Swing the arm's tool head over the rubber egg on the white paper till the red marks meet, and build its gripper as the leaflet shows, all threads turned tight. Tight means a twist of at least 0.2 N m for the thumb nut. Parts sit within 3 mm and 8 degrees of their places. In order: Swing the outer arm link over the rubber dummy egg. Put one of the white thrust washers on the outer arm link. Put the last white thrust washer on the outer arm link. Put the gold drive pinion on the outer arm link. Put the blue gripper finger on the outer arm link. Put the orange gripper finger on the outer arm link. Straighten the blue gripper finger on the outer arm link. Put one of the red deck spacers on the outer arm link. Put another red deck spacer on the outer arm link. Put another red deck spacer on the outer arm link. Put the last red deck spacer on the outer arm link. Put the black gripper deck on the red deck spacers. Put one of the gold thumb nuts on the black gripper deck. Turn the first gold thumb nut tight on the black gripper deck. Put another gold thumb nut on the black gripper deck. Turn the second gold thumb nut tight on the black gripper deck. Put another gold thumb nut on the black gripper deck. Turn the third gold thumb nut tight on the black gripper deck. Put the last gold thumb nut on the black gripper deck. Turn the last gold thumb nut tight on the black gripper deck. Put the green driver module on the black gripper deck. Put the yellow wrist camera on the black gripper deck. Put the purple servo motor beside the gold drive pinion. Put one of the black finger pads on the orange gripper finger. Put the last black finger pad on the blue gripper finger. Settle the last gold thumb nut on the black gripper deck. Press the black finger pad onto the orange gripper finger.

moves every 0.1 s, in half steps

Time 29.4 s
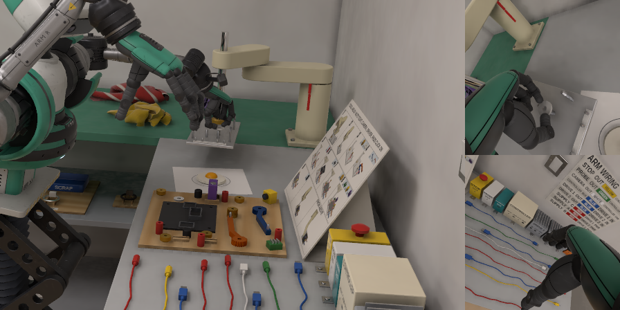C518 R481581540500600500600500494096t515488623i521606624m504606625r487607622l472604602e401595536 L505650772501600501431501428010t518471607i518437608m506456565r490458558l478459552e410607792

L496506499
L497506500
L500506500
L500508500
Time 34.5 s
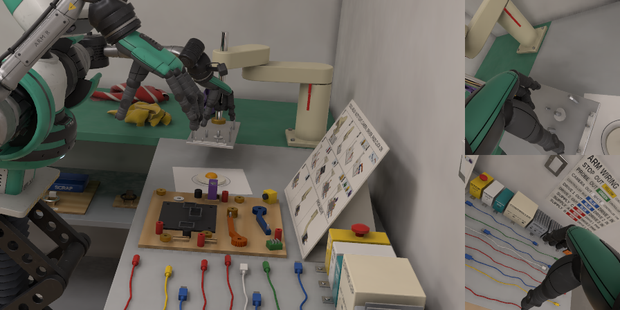C518 R481581540500600500600500494096t515488623i521606624m504606625r487607622l472604602e401595536 L505643772501600500431501428069t516511623i515398625m506457574r490460566l479461560e411606792

hold
L500476497t500496501i500503500
L501454493t500490501i500508500
L501456474t500487501i500510500
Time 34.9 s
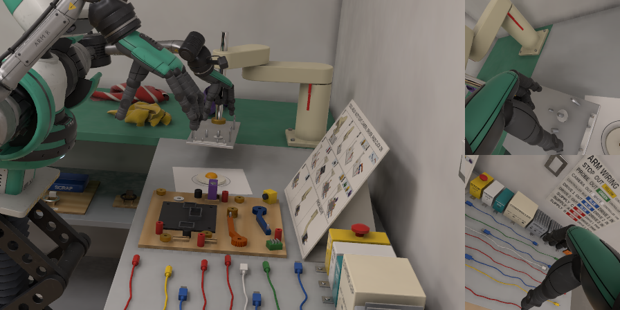C518 R481581540500600500600500494096t515488623i521606624m504606625r487607622l472604602e401595536 L505637770501600500431501428059t515505624i515406627m506457574r490460566l479461560e412606792

L501472453t500487500
L500494426t500488500i500508499
L501510406499498502500t500487500i500511500
L499520397t500487500i500512500
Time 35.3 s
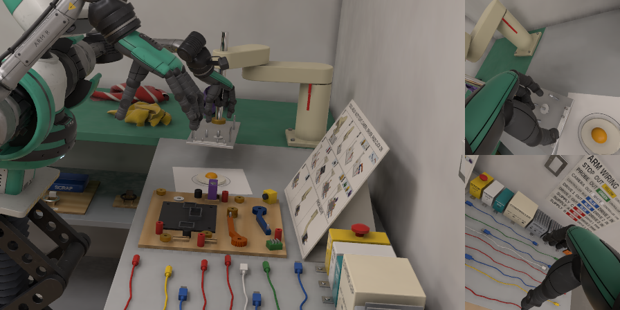C518 R481581540500600500600500494096t515488623i521606624m504606625r487607622l472604602e401595536 L505637754501600500431501427038t515490624i515417626m506457574r490460566l479461560e420601791

Re500502500 L495522395500498500500t500488500i500512500e569462478
L488526397500498500500t500490500i500511500
L482526401t500492500i500505500
L473532403499498502500t500499500i500504500
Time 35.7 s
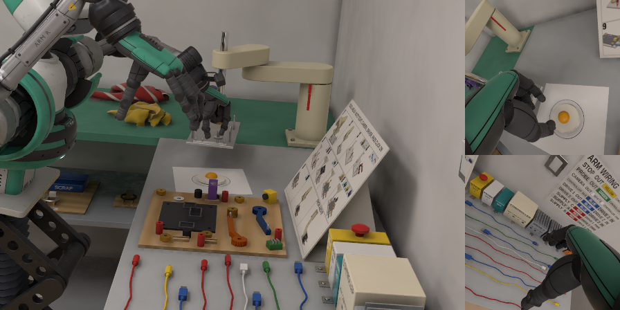C518 R481581540500600500600500493096t515488623i521606624m504606625r487607622l472604602e401595536 L502642732501600501432501426020t515478624i515428626m506457574r490460566l479461560e435594785

L467536406t500498500
L462540409i500504499
L456540413t500494499i500508499m500500497r500500498l500500498
L452540414499498502500t500499500i500501500m500499500r500500501l500499500e571488439
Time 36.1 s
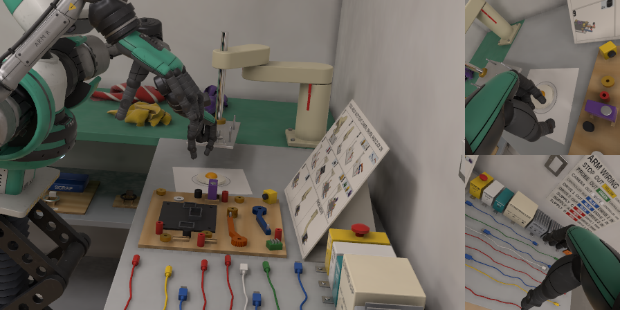C518 R481581540500600500600500494096t515488623i521606624m504606625r487607622l472604602e401595536 L494651713501600501433501426015t515475624i516434625m506457573r490460565l479461559e450591776

L453542417t500496499i500503499m500500499r499500500l500500499e570490431
L456542423t500501500i500496500m500500502r500500501l500500501e565480421
L461542432e556476419
L474536454e539478439
